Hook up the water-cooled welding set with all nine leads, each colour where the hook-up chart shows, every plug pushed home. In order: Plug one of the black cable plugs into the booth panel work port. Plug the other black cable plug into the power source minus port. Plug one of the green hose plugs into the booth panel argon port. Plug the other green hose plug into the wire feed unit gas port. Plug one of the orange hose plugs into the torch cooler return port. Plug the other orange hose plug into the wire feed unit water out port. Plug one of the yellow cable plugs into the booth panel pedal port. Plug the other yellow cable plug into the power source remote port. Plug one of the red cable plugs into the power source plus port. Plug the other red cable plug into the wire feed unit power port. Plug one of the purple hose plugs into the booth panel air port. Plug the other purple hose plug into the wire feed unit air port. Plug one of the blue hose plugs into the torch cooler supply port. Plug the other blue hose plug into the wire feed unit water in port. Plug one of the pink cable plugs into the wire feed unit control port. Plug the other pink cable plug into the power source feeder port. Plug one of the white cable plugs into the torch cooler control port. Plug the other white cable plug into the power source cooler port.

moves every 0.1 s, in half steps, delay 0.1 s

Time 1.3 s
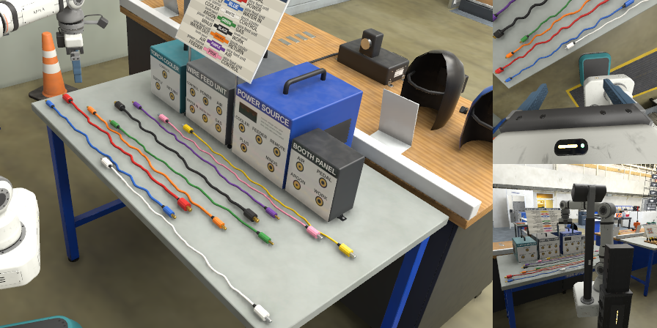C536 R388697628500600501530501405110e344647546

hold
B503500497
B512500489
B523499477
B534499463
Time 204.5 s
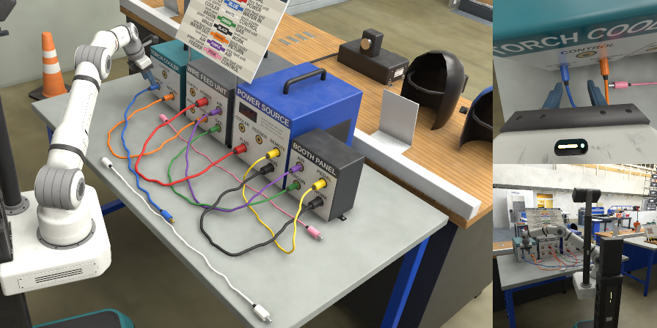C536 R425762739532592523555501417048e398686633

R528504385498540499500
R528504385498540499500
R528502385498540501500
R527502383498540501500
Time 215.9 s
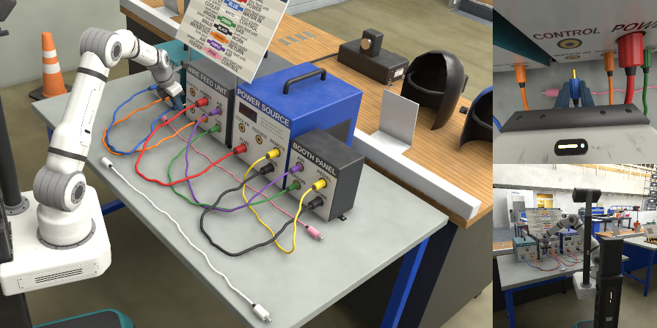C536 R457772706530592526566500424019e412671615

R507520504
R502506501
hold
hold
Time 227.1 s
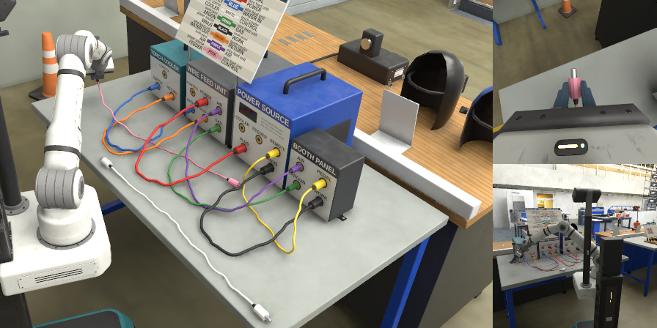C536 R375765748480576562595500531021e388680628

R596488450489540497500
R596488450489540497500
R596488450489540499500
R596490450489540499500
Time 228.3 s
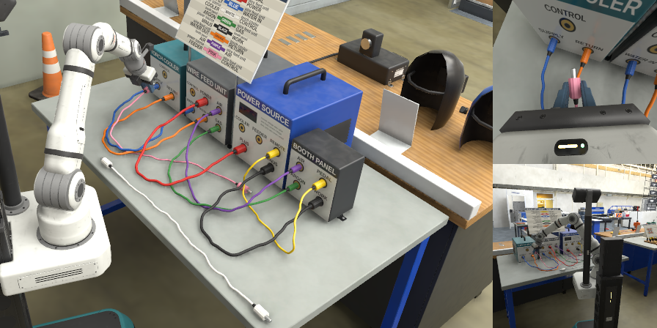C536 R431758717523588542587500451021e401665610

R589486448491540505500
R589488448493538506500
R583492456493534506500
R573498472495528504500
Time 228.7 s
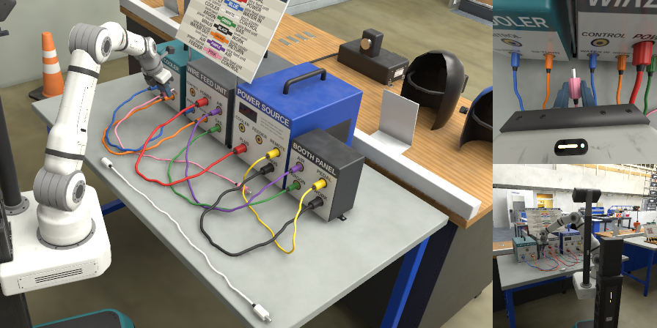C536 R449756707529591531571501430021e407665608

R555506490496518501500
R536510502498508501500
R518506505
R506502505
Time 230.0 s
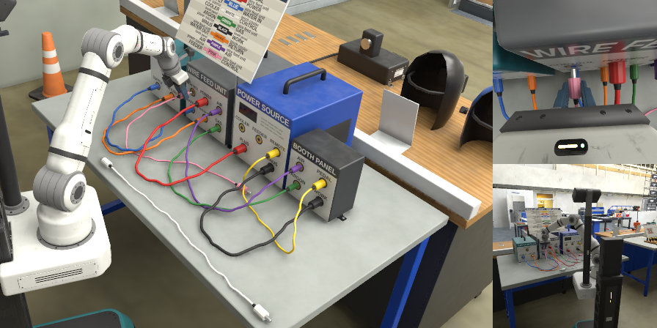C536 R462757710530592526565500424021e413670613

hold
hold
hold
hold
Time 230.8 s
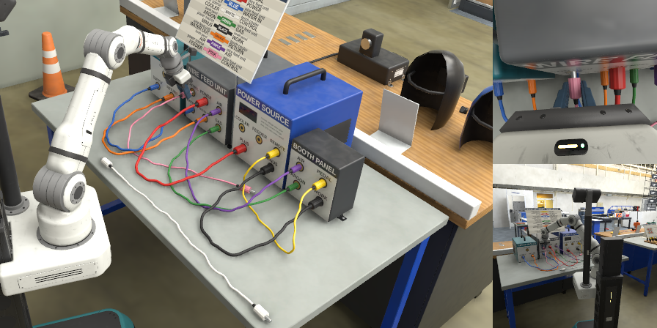C536 R463757711529592526565500424021e414671615

R528498525
R525498522
hold
R517498516
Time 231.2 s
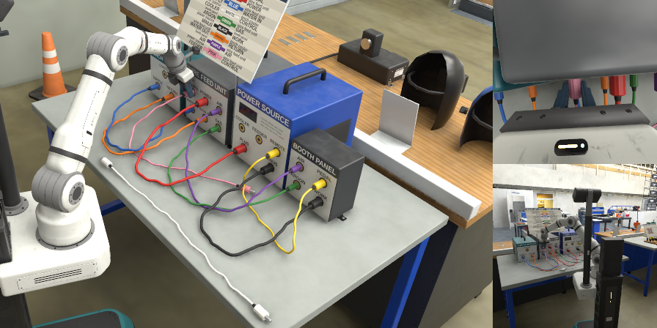C536 R465757713528593524565500424022e416674617

R506498507
R498498501
R497498497
hold
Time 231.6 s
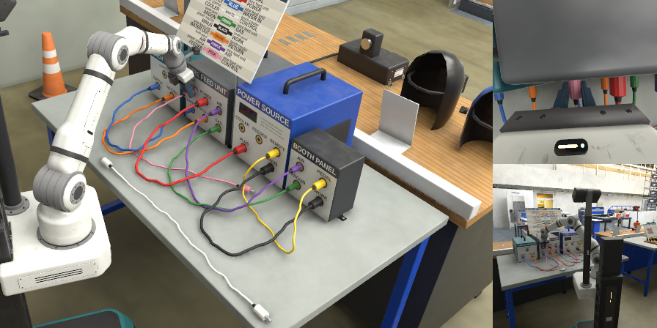C536 R465757713529592526565501424021e415673616

hold
hold
R498498499500500500511
hold
R498498499
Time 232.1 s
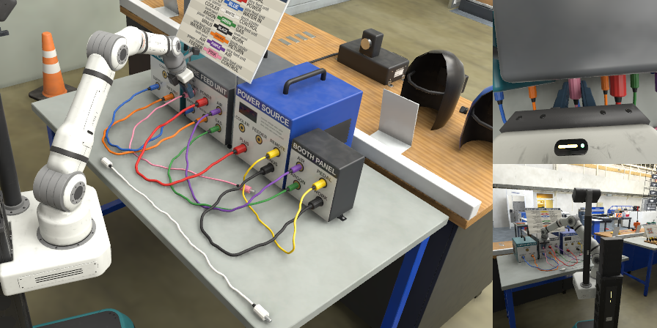C536 R465757713529592526565501424029e415673616

hold
R498498499
R497486497
R493472492
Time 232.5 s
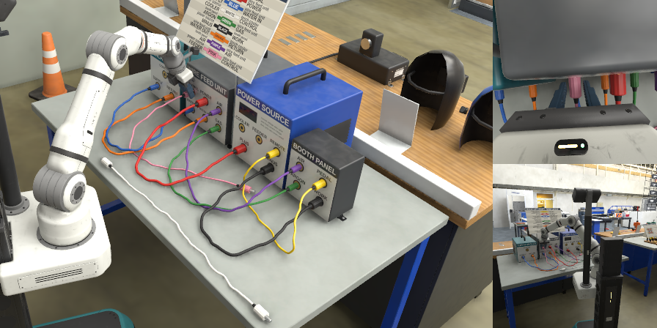C536 R464756712529592526566501424032e415672615

R489450485500502500500
R488436474500504500500
R501438454500512500500
R522450433500520500500
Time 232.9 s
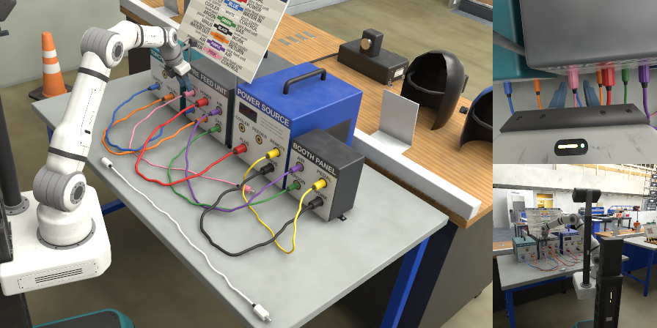C536 R463744705531592525561501421032e412666609

R543466414500530500500
R555478404500536500500
R559492399500538500500
R561500396498538501500
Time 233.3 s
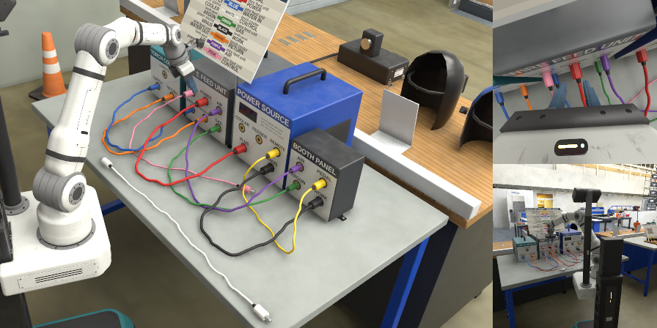C536 R474740686536592517540501409032e412660598

R559512397498540501500
R559520399498540501500
R559526399500538500500
R559524399499538498500
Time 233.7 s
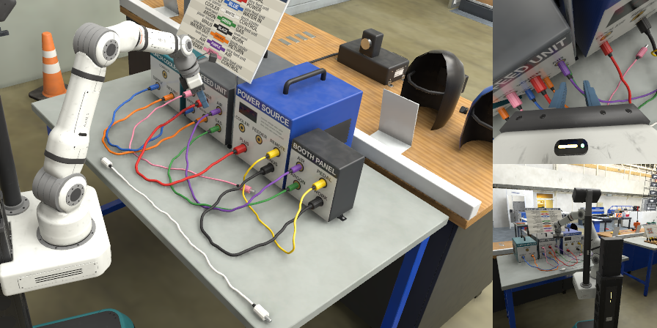C536 R487744665539592507514502401032e414657590

R557524397499540498500
R557526397498540501500
R555532400498538501500
R556540402500538500500
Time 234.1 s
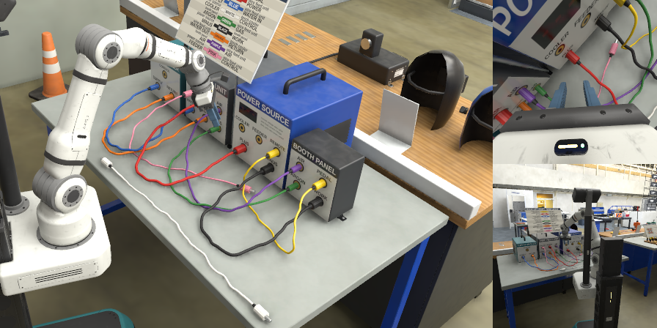C536 R498751644539592496487501401032e418656585

R553548405499538498500
R552552409499538498500
R549556412498538501500
R545552420500534500500
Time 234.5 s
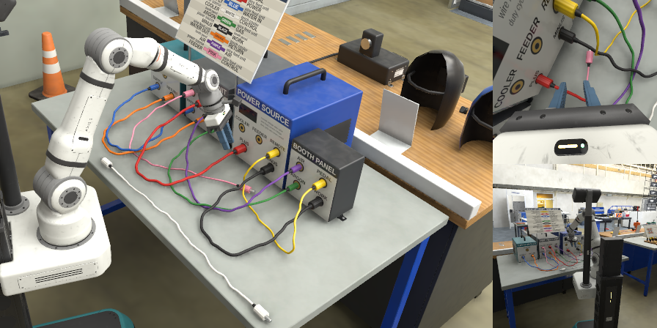C536 R509761626536592485461501408032e425658584

R532540438500526500500
R519524461499516498500
R509510481498508499500
R504504493500504500500
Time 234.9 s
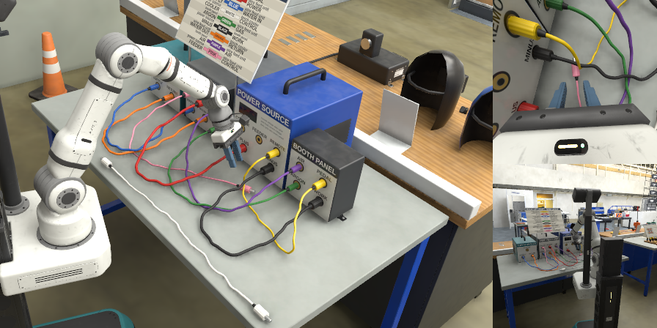C536 R512766619535592482451501413032e430660583

R501500498500502500500
hold
hold
R501516502500498500500
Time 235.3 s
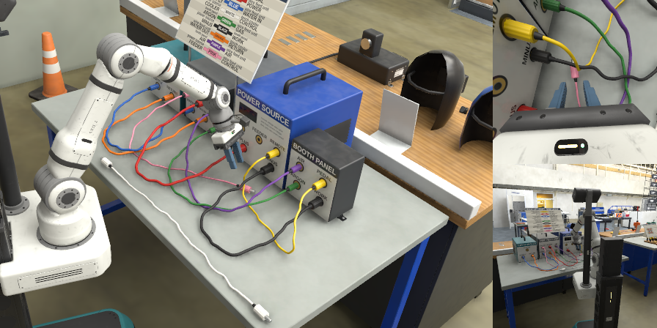C536 R513766618535592481451501413032e430660583

R501534502500496500500
R504554499500496500500
R509564495500496500500
R516566491
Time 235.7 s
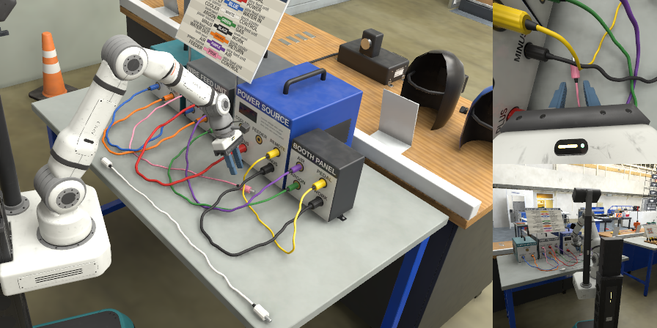C536 R514778618535592482453501412032e434663586

R524560489500498500500
R528546488
R527534486
R521522487
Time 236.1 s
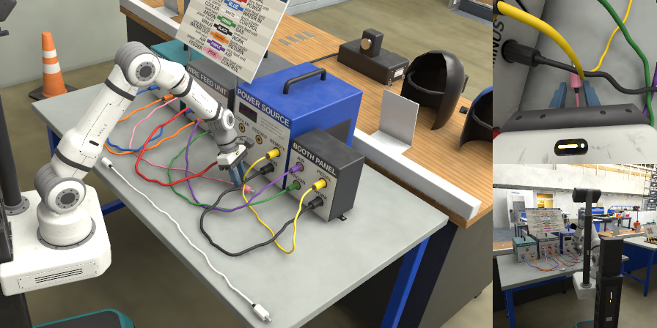C536 R519786616535592482454501411032e442668588

R514514492
R508508498
R504504499
hold
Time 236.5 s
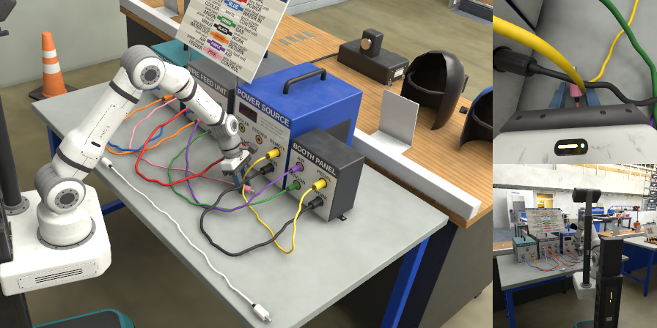C536 R521788615535592482454501411032e444670588

hold
hold
hold
R502500499500500500468
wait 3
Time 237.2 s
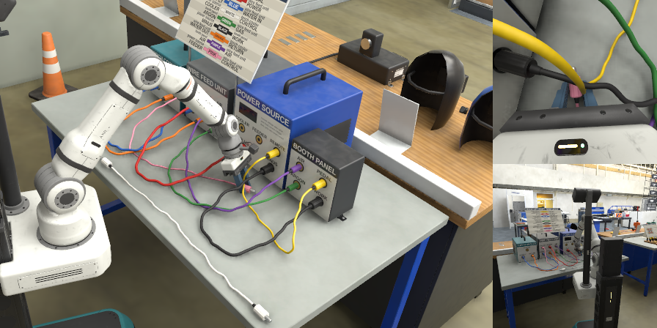C536 R521788615535592482454501411022e444670588

hold
hold
R494498502
R485496507
R471492515
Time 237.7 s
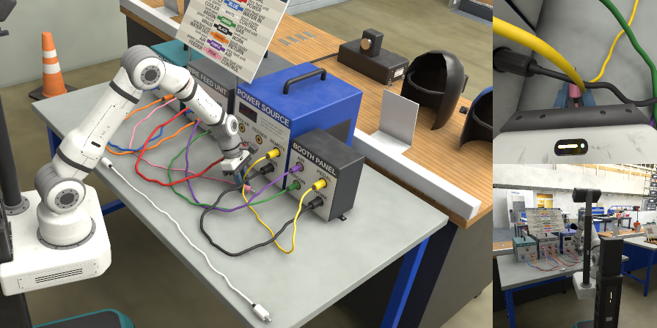C536 R520788615535592482454501411022e443669588

R455488524
R447476526
R451460525
R463440517
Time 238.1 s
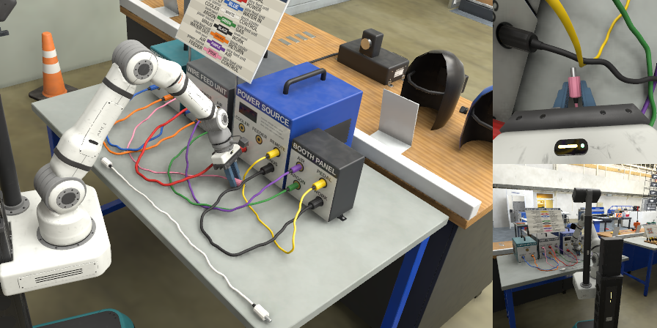C536 R511783620536592482454501411022e436665589

R475424514
R484420509500498500500
R490426507500492500500
R498442507498484501500
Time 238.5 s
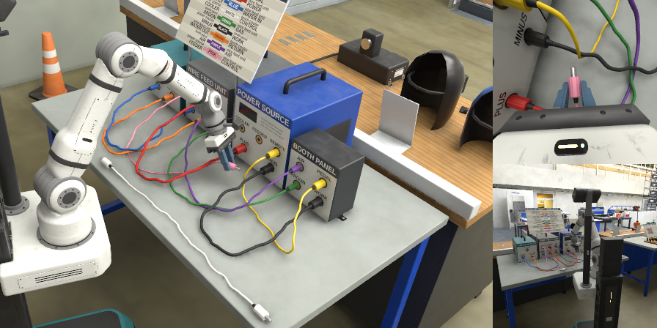C536 R506767622536592484457501410022e427659584

R504462507498474501500
R509478508501466502500
R511486507501464502500
R512486507500462500500
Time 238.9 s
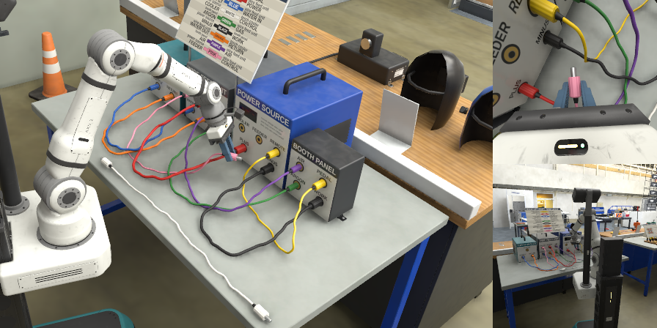C536 R508762624539592492479500402022e425657581

R513488509500462500500
R511490509500462500500
R511490509500462500500
R511488507500462500500
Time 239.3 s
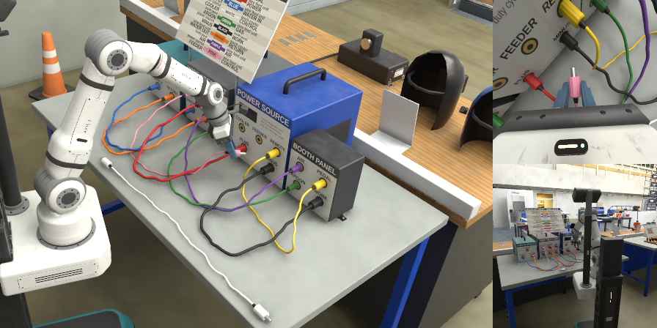C536 R510760626540592501503500400022e424656578

R511488507500462500500
R511488507500462500500
R509488510500462500500
R509488510500460500500
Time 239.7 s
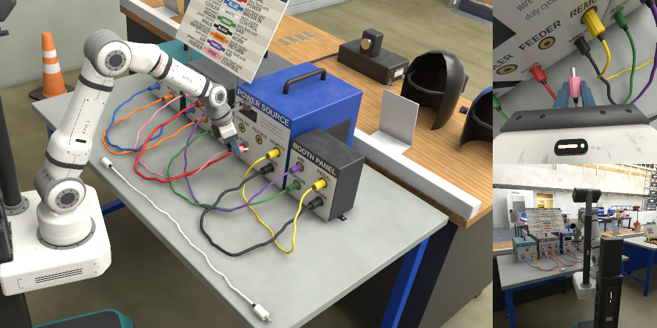C536 R513758627538592511529500404022e424656576

R509488508501460502500
R509490508501462502500
R509490508500462500500
R512494513500466500500
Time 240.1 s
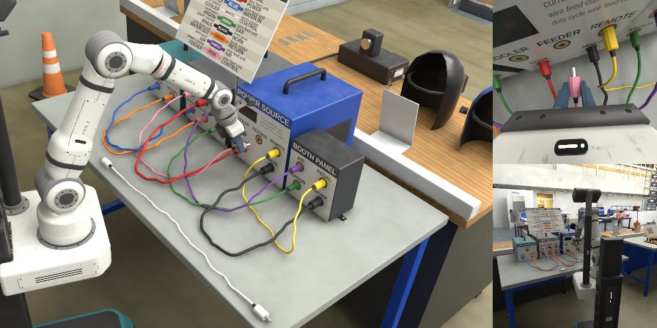C536 R515756629534592521554500416022e425656574

R517500516500472500500
R520506517500482500500
R517508516500490500500
R511506509
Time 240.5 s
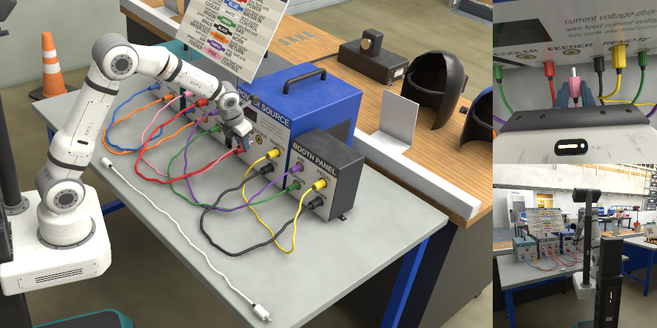C536 R518757632530592526565500424022e430658576

R506504505
hold
hold
hold
R506498507
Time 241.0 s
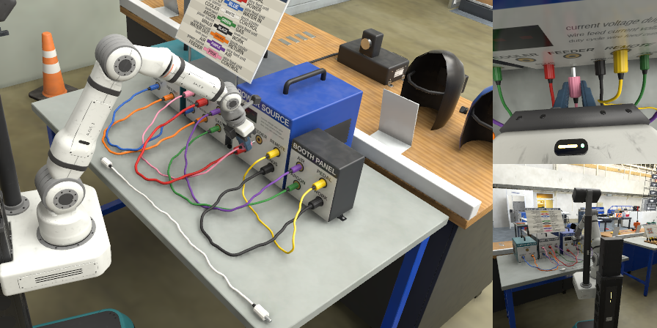C536 R519757633530592526566500424022e430658576

R512498513499498502500
R517498516
R517498514
R517498514
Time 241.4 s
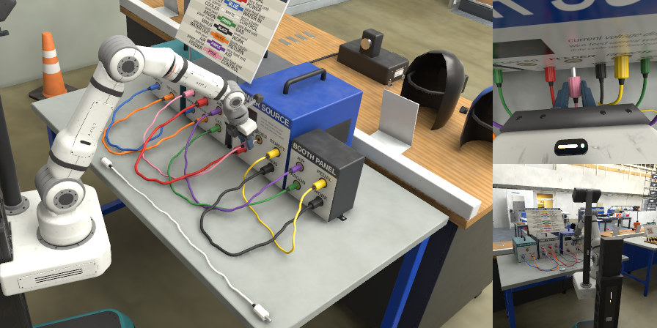C536 R522757635529592526566500425022e433660578

R515500514
R511500509
hold
hold
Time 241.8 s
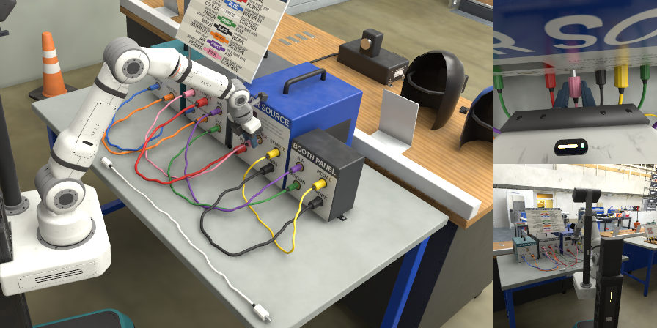C536 R524757637529592526566500425022e435661580

R512498513
R523498522
R528498525
R525498522
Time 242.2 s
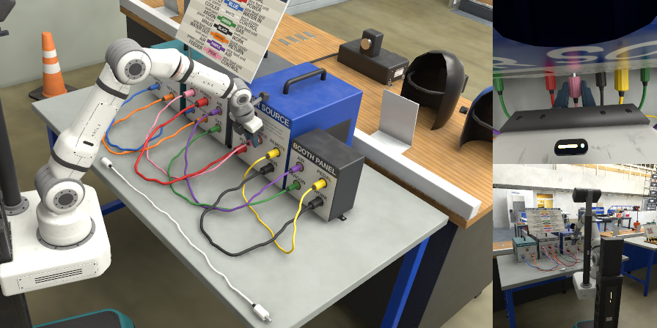C536 R525757638527593524566500425022e437663581

R526498524
R520498517
R506498507
R498498499
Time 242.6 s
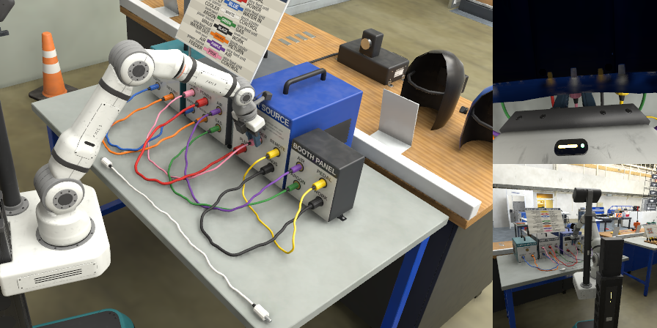C536 R526757639527593524566500425022e438664582

R497498497
hold
R497496497
hold
hold
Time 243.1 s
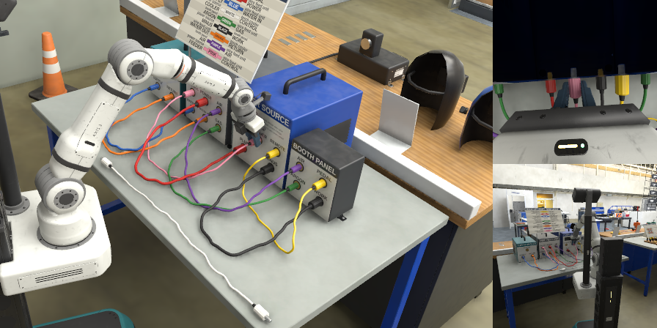C536 R526757639529592525566500425022e437663581

R497496497499500498522
hold
hold
hold
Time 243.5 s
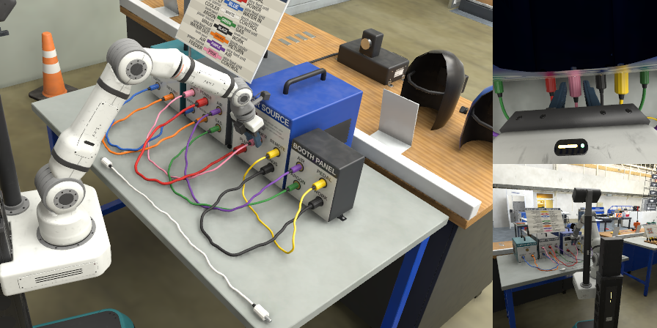C536 R526757639529592525566499425044e436663581

hold
hold
R498492499
R494482495
R487462491
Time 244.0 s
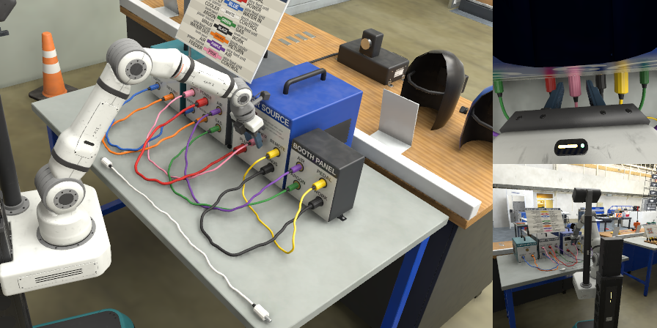C536 R526756639529592525566499425044e436662580

R477444486500498500500
R462442486500490500500
R447458491500482500500
R430484496501472502500
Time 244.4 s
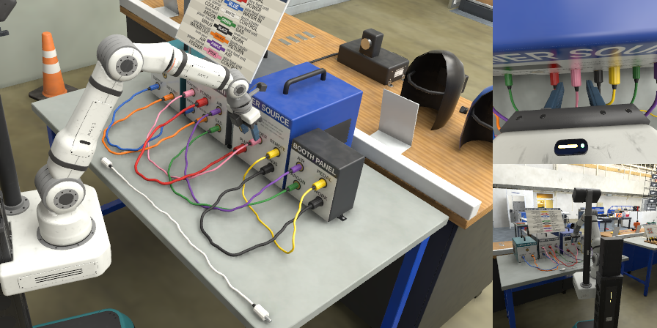C536 R520746636529592527569499428044e428657576

R419504501501464502500
R411514504500460500500
R410516506500458500500
R407516505500458500500
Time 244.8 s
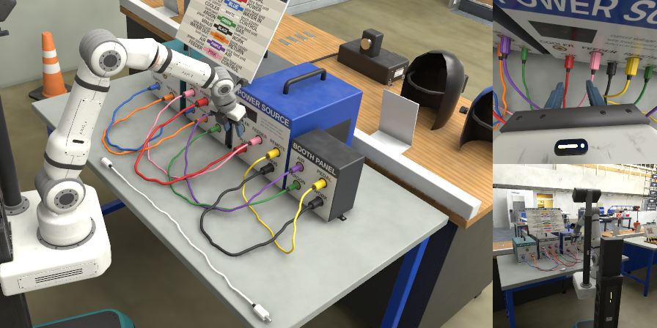C536 R503747637521592533585499447044e419653572

R409518504501458502500
R409518504501458502500
R409516504500458500500
R409516502500460500500
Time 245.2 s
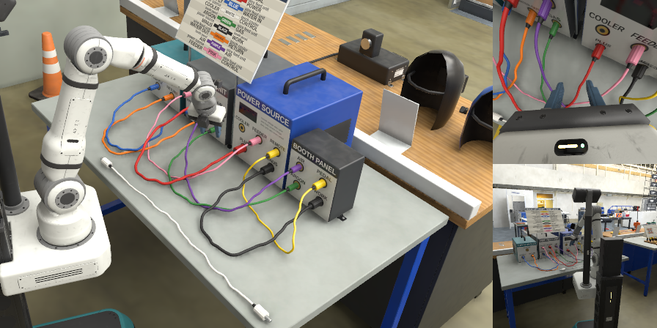C536 R483751638510592538598499478044e411650568

R409516502501460502500
R409518502501458502500
R409518502501458502500
R408516501500458500500
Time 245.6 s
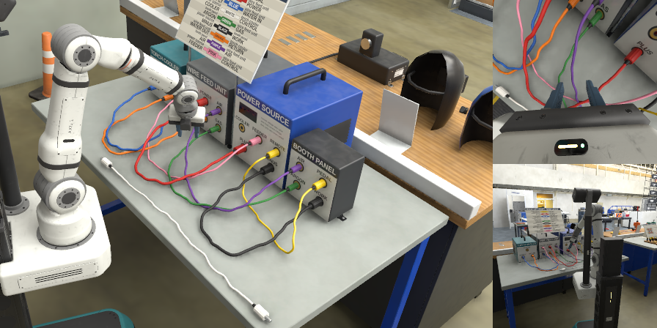C536 R466754638500592539600499503044e405649566

R409516502500460500500
R411516502500460500500
R410518500501460502500
R410518500501458502500
